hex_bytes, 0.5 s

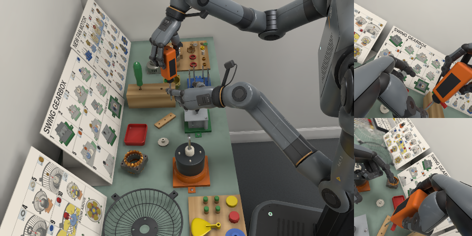R -69 650 934, 1 100 -1, -75 0 -66, 36, tips 17 20 124, 26 72 125, 6 72 125, -13 42 57. L -24 700 845, -40 41 82, 90 0 44, 51, tips 17 -1 123, 28 -92 125, 6 -44 75, -13 -41 67. Base. Camera 933, -4 70 71, 100 6 0

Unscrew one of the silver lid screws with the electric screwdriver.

9BE8A87F77F3810B1CC84800800800800800800800800800800800800800800800800800800794800800800800800800800800800800800800800800800
